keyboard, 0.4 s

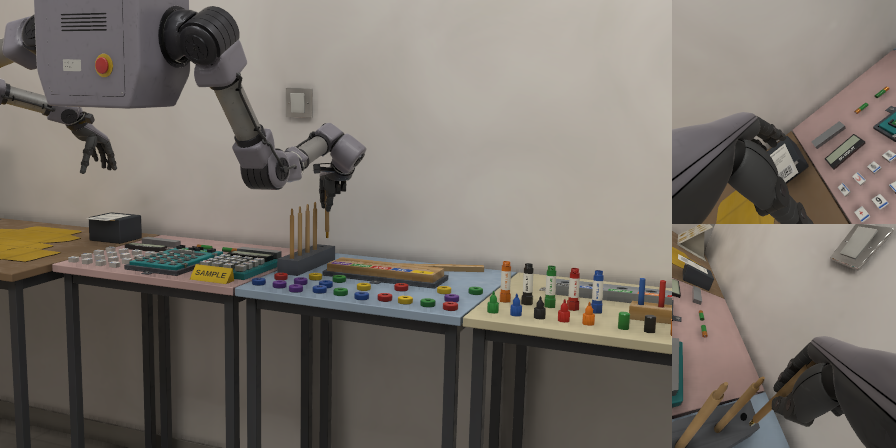R -22 365 2441, -8 96 26, -27 -27 92, 5, tips 15 35 124, 21 55 126, 5 54 125, -11 40 60, -27 38 55. L -683 282 2563, 0 100 0, -47 0 -88, 96, tips 15 12 123, 26 -105 124, 5 -106 125, -16 -106 122, -40 -102 103. Base. Camera 526, 0 17 99, 100 -1 0

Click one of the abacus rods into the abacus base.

R> d36 f5 s69 k2 e13 x5 thumb 1 3 -2 index -1 -1 -1 middle 0 -1 0 ring 0 1 -2 little 0 1 -3
